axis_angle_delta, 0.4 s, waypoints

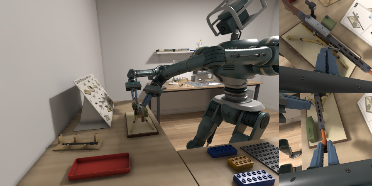R 615 -208 101, 12 69 -71, 98 -18 -1, 11. L 604 -60 102, 67 24 -70, 33 -94 0, 3. Base. Camera 850 601 345, -31 -92 -24, -94 32 -4

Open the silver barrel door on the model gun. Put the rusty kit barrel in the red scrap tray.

right position: -1.1 -5.5 0.0; rotation: -0.67 -0.47 0.57 0.1; gripper: 0.0
left position: 0.0 0.0 0.0; rotation: 0.03 0.50 -0.86 0.1; gripper: 0.0
base: 0.0 0.0 0.0
